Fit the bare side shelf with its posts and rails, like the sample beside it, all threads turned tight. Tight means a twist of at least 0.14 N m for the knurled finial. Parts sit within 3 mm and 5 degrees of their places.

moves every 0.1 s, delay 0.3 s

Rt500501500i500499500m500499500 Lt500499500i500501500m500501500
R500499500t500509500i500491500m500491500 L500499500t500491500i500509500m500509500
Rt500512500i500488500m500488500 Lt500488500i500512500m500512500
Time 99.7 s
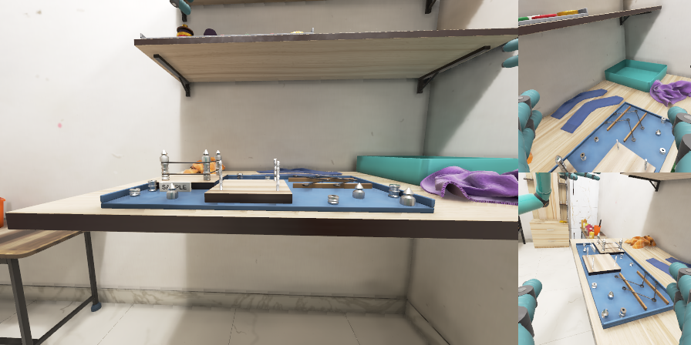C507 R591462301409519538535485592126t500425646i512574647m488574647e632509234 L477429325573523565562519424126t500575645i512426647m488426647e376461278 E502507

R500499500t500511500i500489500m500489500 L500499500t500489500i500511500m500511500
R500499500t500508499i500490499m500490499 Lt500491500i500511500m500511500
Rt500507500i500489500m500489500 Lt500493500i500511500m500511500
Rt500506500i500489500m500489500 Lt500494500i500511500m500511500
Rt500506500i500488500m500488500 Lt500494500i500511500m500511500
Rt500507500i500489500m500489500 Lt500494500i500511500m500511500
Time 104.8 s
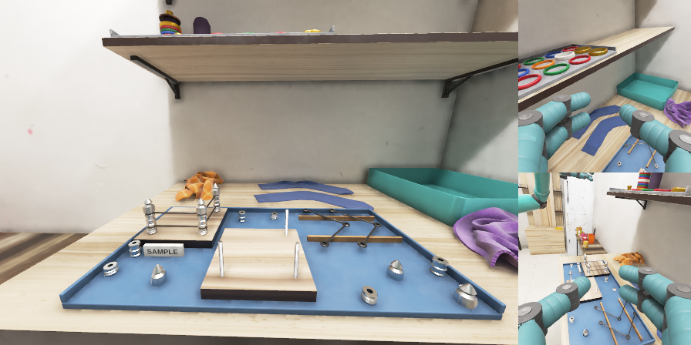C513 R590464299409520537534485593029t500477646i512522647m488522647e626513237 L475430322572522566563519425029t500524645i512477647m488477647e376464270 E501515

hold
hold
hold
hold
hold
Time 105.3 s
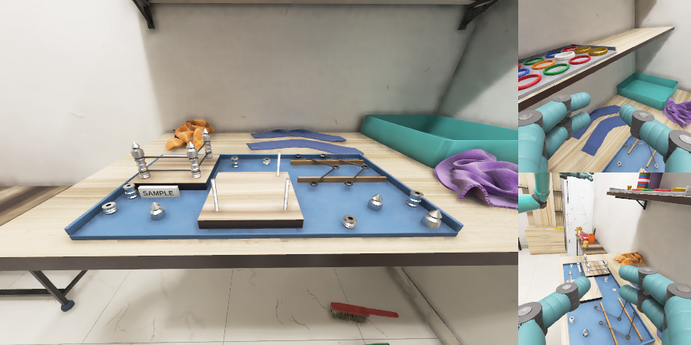C527 R586459304408520533530485594029t500477646i512522647m488522647e625508243 L470425322569522568566519427029t500524645i512477647m488477647e374459266 E499527

R487502508499500496500
R473505516498501493500
R461508521498501490500
R454509521497501488500
R450509514497501486500
R449510505497501486500
R448511494497501486500
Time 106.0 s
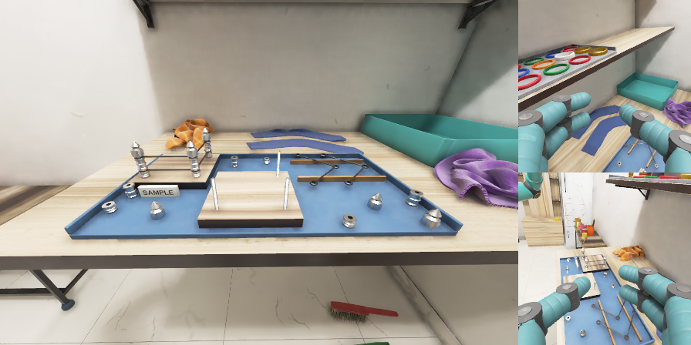C527 R575461310410529533530485594029t500477646i512523647m488523647e625505247 L470425322569522569566519427029t500524645i512477647m488477647e374459266 E499528

R451513485497501486500
R455518477497501485500
R460524473497501485500
R468532475497501485500e499484511
R474540479496501484500e496488513
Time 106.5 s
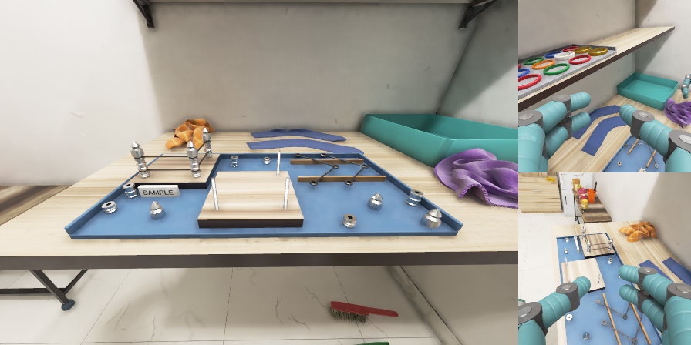C527 R548468311422553532526483595029t500477646i512523647m488523647e626494256 L470425322569522569566519427029t500524645i512477647m488477647e374459266 E499528

R483546487496501484500e494494512
R491550493497501485500e493501509
R496553497496501485500e492508508
R498552499496501485500
R499550500497501486500
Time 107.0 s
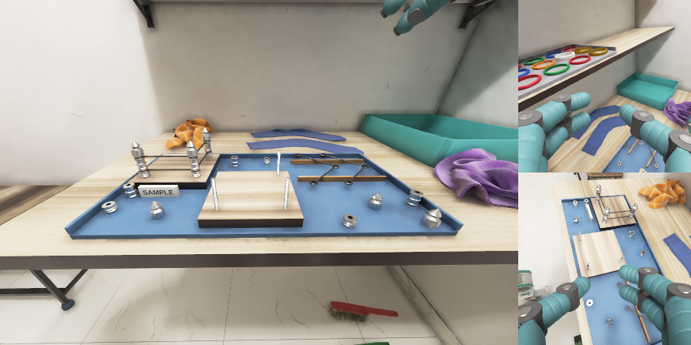C527 R533487299442576529523481595029t500477646i512523647m488523647e625486262 L470425322569522569566519427029t500524645i512477647m488477647e374459266 E499528

R499546500498501488500
R499536500498501491500
R500528500498500493500
R500520500499500496500
R500512500
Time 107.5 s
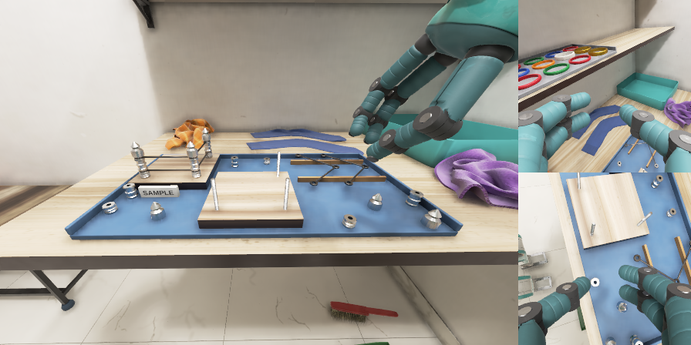C527 R532516298464590525520481596029t500477646i512523647m488523647e620492266 L470425322569522569566519427029t500524645i512477647m488477647e374459266 E499528

R500505500
hold
hold
R500514500
R500527500
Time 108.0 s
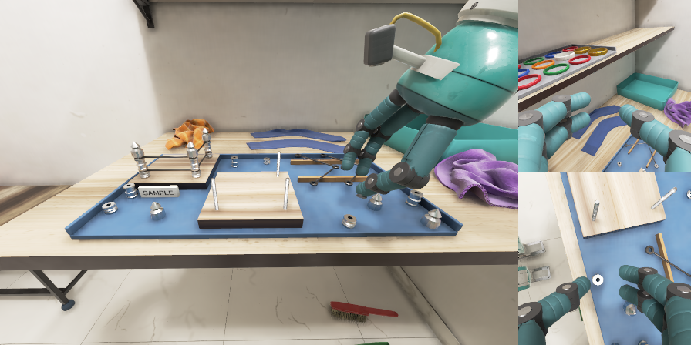C527 R532525298470593523519482596029t500477646i512523647m488523647e618496267 L470425322569522568566519427029t500524645i512477647m488477647e374459266 E499528

R500530500
R500526500
R500520499
R500513500
R500510500
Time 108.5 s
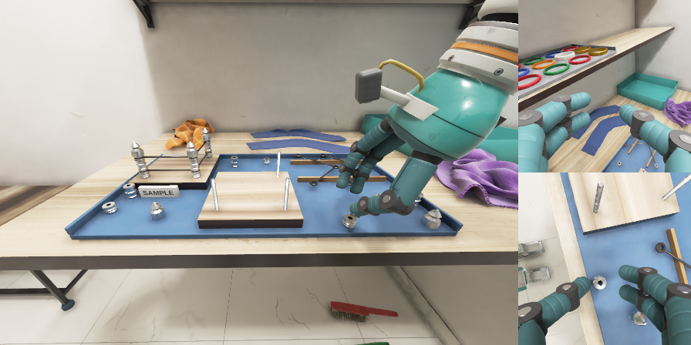C527 R532534298470593523519482596029t500477646i512523647m488523647e618500263 L470425322569522568566519427029t500524645i512477647m488477647e374459266 E499528

R501509500
hold
R500501500
hold
hold
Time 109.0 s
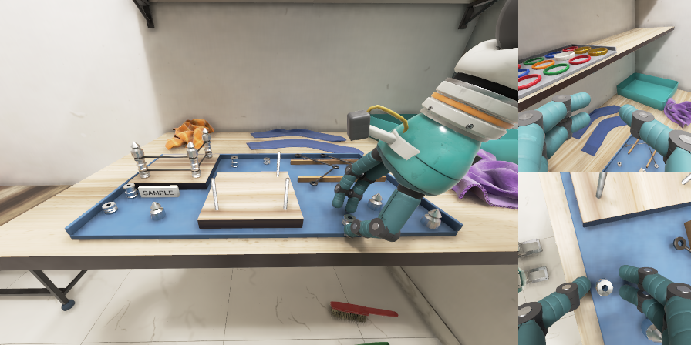C527 R532542298470593523519482596029t500477646i512523647m488523647e618503260 L470425322569522568566519427029t500524645i512477647m488477647e374459266 E499528

Rt500506500i500495500m500495500
hold
Rt500506500i500495500m500495500
Rt500506500i500495500m500495500
Rt500506500i500495500m500495500
Rt500501500i500495500m500495500
Ri500494500m500494500
